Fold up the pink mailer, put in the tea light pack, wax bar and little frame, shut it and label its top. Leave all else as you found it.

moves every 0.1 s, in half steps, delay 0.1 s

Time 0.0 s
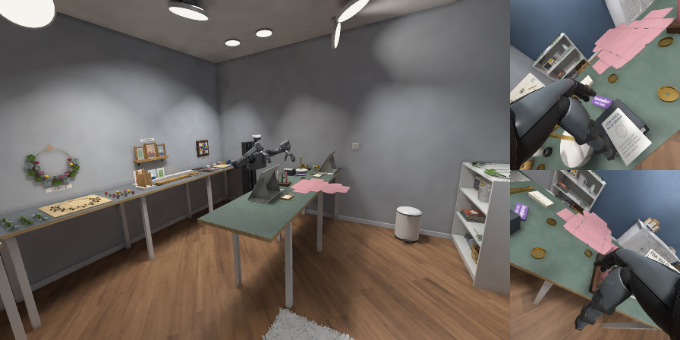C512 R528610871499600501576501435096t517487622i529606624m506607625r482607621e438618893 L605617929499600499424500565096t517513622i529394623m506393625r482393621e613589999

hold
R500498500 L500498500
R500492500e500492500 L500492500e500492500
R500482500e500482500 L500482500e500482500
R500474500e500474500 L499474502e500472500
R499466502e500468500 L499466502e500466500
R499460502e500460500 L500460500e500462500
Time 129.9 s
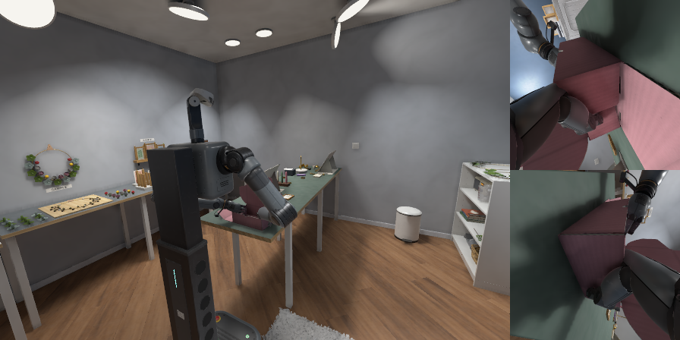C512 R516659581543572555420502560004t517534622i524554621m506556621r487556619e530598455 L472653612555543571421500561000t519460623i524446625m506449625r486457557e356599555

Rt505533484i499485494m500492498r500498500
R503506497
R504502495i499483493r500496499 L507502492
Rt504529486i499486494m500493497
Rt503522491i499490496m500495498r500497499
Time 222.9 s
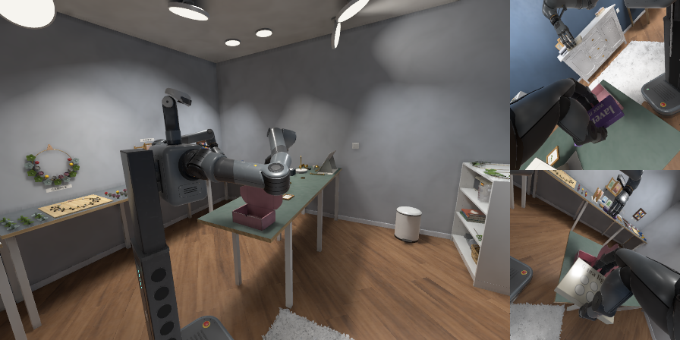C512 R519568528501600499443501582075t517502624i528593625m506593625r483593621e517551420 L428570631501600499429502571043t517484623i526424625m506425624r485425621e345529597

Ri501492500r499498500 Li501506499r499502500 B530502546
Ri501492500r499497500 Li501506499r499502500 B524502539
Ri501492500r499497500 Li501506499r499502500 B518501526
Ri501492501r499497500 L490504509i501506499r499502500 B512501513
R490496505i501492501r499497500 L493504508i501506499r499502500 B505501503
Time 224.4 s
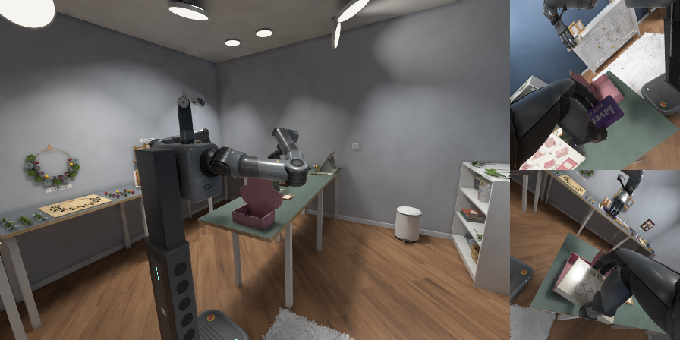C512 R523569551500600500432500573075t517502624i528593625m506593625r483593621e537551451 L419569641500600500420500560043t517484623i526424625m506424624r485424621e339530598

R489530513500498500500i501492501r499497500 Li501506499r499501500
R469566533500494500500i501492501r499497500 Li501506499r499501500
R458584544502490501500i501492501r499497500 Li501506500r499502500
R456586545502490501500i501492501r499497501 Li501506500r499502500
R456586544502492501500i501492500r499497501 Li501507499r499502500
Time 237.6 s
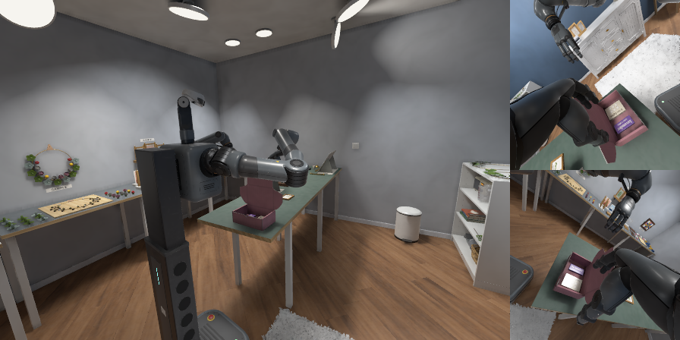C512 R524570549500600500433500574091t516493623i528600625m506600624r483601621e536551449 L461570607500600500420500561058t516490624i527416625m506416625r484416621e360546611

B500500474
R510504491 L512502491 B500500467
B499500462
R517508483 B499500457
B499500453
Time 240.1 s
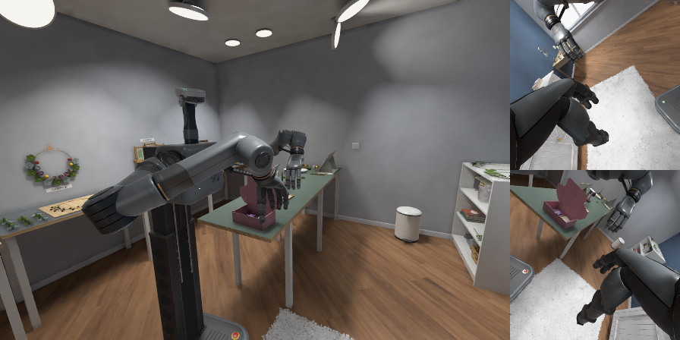C512 R503570403500600500548500588091t516493623i528600625m506600624r483601621e412550359 L537569481500600500532500595058t516490624i527416625m506416625r484416621e509546577

B497498425
B499498423
B500498427
R548506515 B500498435
B499498445
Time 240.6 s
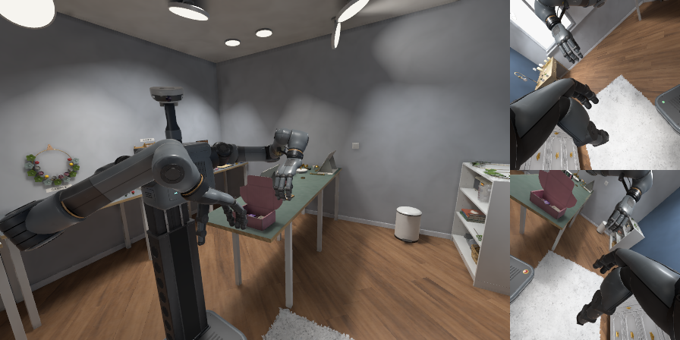C512 R470571376501600501571498571091t516493623i528600625m506600624r483601621e381552363 L525568441502600501557498582058t516490624i527416625m506416625r484416621e528547549

R525488543 L524506545 B498498450
L495494554 B497498451
R485486535 B496498452
B497498456
B498497462
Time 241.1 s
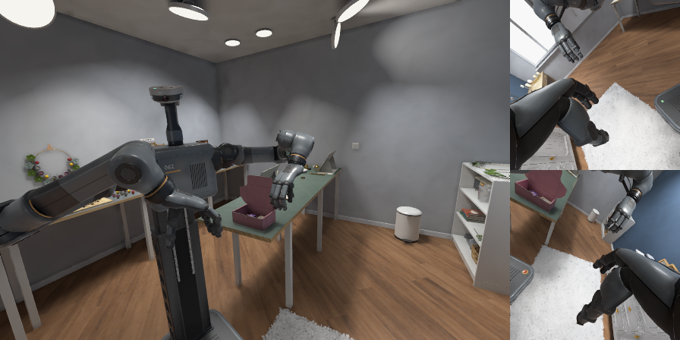C512 R453569373501600499582500558091t516493623i528600625m506600624r483601621e360550370 L518569428501600499570500571058t516490624i527416625m506416625r484416621e535545534

B499497471
B500497480
B501497486
R502498507 L500500511 B500497491
B500497496
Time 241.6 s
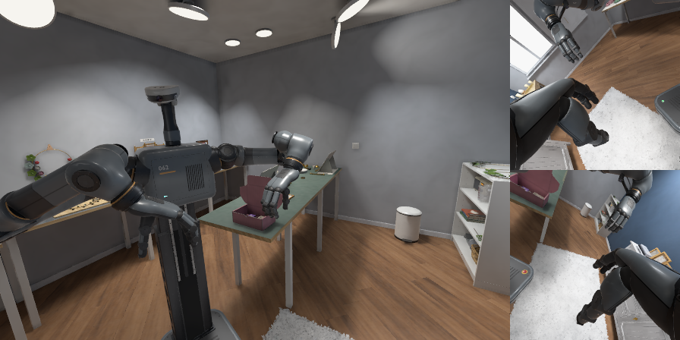C512 R442570366500600500587500550091t516493623i528600625m506600624r483601621e348551376 L512570414501600501577499564058t516490624i527416625m506416625r484416621e539545520

B502497501
B505497505
L510508495 B509498512
B514498519
B518498525
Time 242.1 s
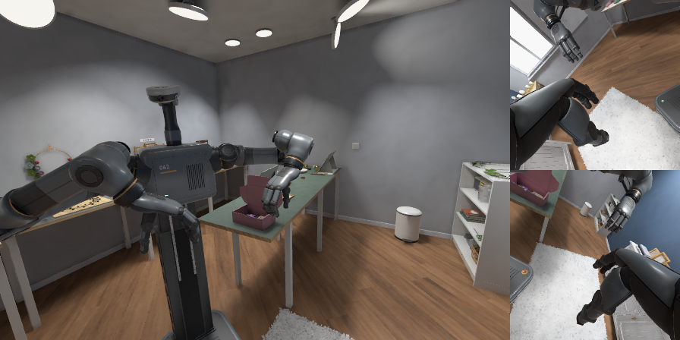C512 R444569367500600499587500550091t516493623i528600625m506600624r483601621e349551375 L514569415501600500576500564058t516490624i527416625m506416625r484416621e540545518

R509504499 B521498531
B524499537
L512506509 B528499544
B532500548
B536501557
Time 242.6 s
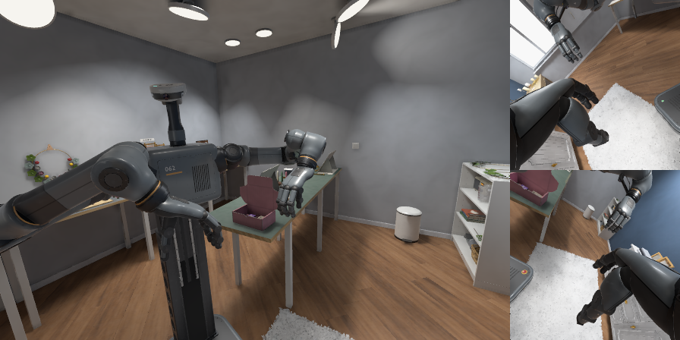C512 R460569361500600499583500556091t516493623i528600625m506600624r483601621e363551362 L527569414501600500572500569058t516490624i527416625m506416625r484416621e544545517

R503514469504500500500 B539502563
B542502559
B545502557
B547503560
B549504563
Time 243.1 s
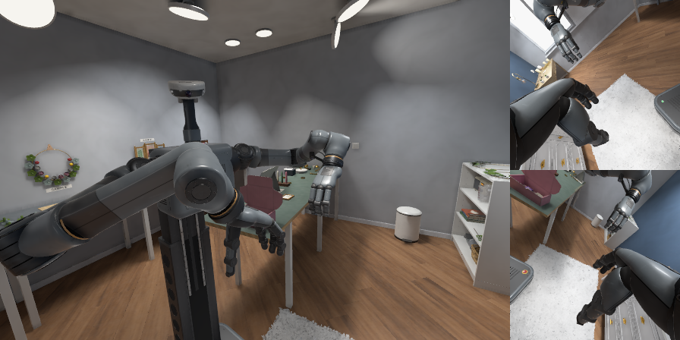C512 R496571350500600502571499570091t516493623i528600625m506600624r483601621e398552339 L551570415501600502558498581058t516490624i527416625m506416625r484416621e554548515

B553505563
B555506564
B558507570
R507508481 B560506566
B561506562
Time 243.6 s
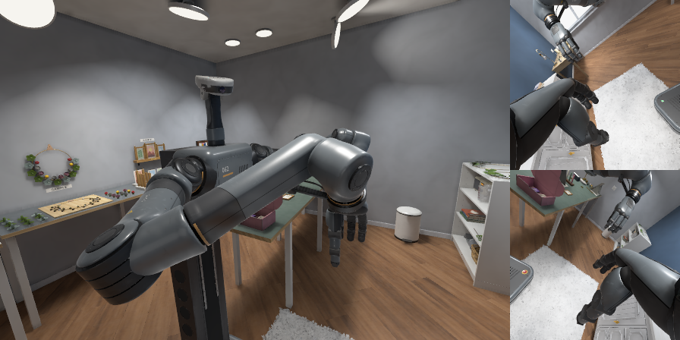C512 R546570356500600500552500585091t516493623i528600625m506600624r483601621e452552318 L584570432500600500537500593058t516490624i527416625m506416625r484416621e561548526

L503498503 B562506565
B564507569
B568507572
B568507570
B568506567
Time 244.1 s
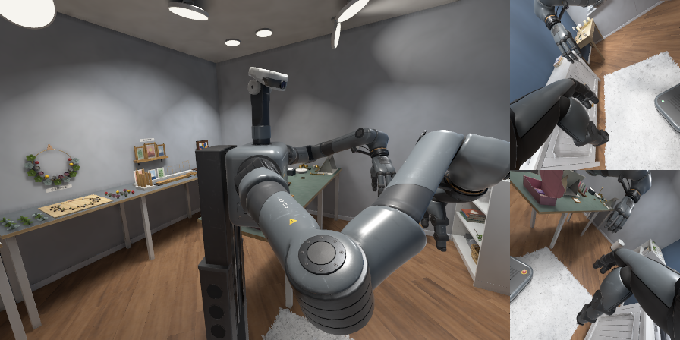C512 R604571370499600501528500596091t516493623i528600625m506600624r483601621e516552308 L621571453499600500510500599058t516490624i527416625m506416625r484416621e567547541

B569506569
B569507571
B571507573
B572507572
B571506570
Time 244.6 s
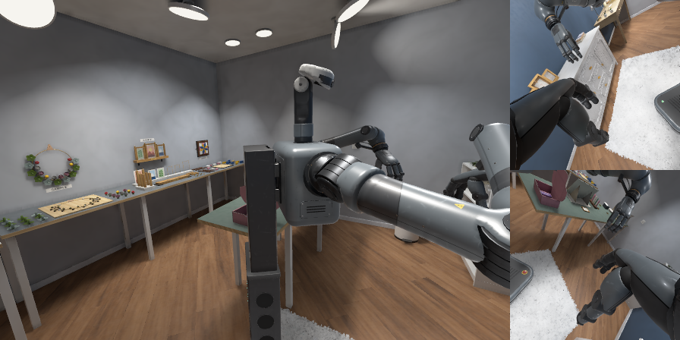C512 R654570402500600501499499600091t516493623i528600625m506600624r483601621e589551318 L645570487500600500481500598058t516490624i527416625m506416625r484416621e571546556

B571506571
B571506571
B571506570
B571505570
B571505568
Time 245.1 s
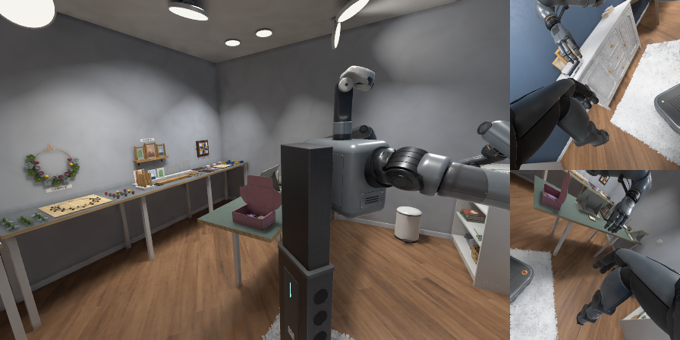C512 R695570449500600501469499595091t516493623i528600625m506600624r483601621e659551350 L662569527500600500453500588058t516490624i527416625m506416625r484416621e571546572

B570505569
B568504568
B567504566
B565504565
B564504566
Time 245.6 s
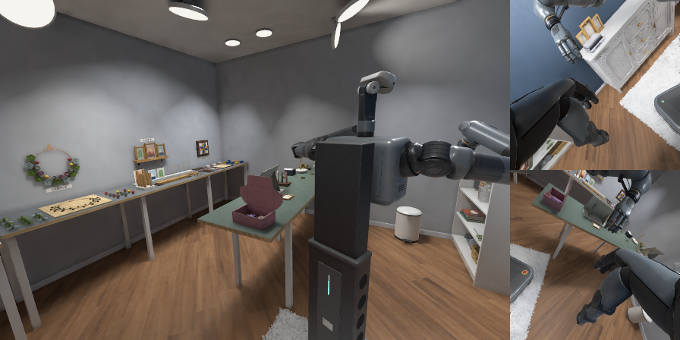C512 R721570503500600500444499583091t516493623i528600625m506600624r483601621e714551397 L668570569500600500431500572058t516490624i527416625m506416625r484416621e568546587

B562503563
B560503560
B558503560
B556503559
B554502555
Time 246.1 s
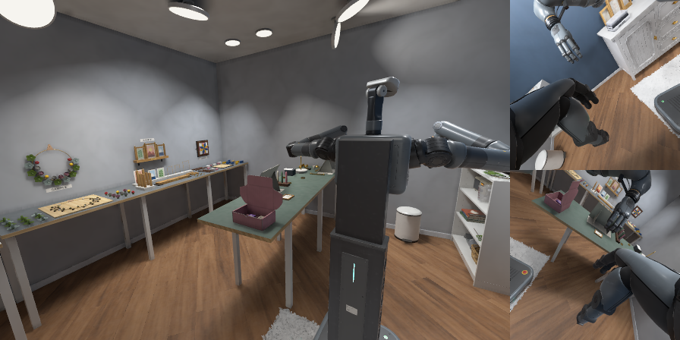C512 R731570556499600500425499566091t516493623i528600625m506600624r483601621e750551453 L662570607500600500415500552058t516490624i527416625m506416625r484416621e561546599

B552502552
B549502551
B546502550
B543502546
L479488475 B540502543
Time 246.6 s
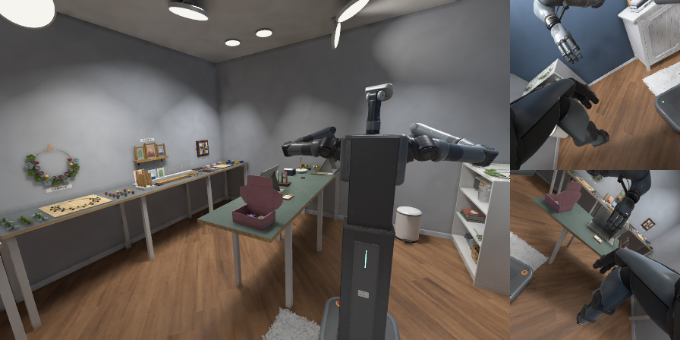C512 R731572603499600499413499550091t516493623i528600625m506600624r483601621e769551502 L654572639499600499406499534058t516490624i527416625m506416625r484416621e552545606

B537501538
B534501534
R497490467 B530501531
R505492481 B527501528
B524501523
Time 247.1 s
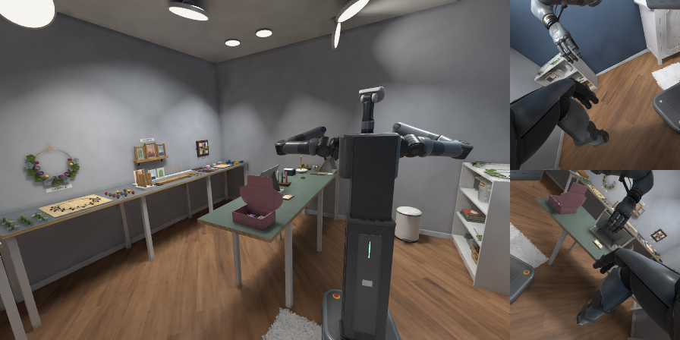C512 R720570627500600500407500536091t516493623i528600625m506600624r483601621e776548535 L639570651499600501402499520058t516490624i527416625m506416625r484416621e542542607

R510504521 L501504522 B521501519
L504510525 B517500514
B513500511
B510500510
L495492479 B506500509
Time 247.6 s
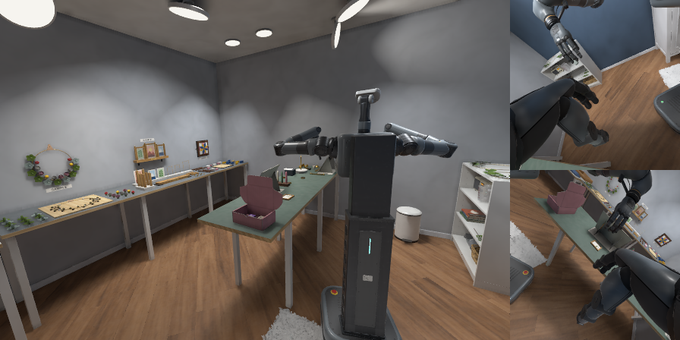C512 R717571645500600499405500530091t516493623i528600625m506600624r483601621e778549558 L635571664499600499401500514058t516490624i527416625m506416625r484416621e541544612

hold
hold
hold
hold
hold
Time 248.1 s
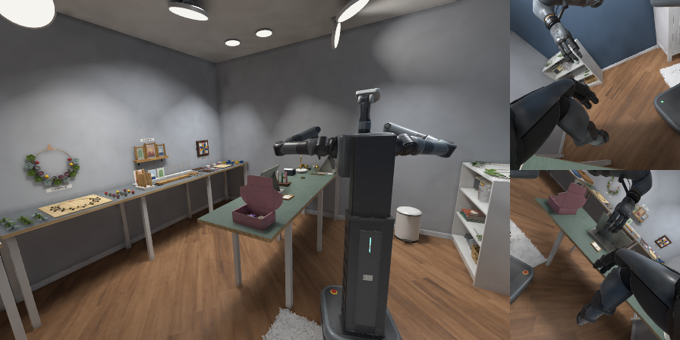C512 R716570645500600500404500529091t516493623i528600625m506600624r483601621e778549561 L633570664499600500401499513058t516490624i527416625m506416625r484416621e540544612

hold
hold
hold
hold
hold
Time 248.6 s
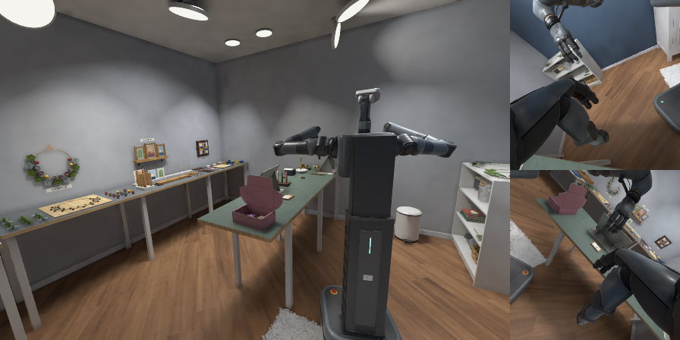C512 R716570645500600500404500529091t516493623i528600625m506600624r483601621e778549561 L633570663499600500401499512058t516490624i527416625m506416625r484416621e540544612

R500502494500500500500 L477520504500478500500t500502500i500499500m500499500r500498500
L457538514500454500500t500507500i501493500m500493500r499493500
L444542518501446498500t500512500i501488500m500487500r499488500
L442540519501446496500t500516499i502484500m500484500r499487500
L441540521501444498500t501516498i501488500m500484500r499487500e488482474
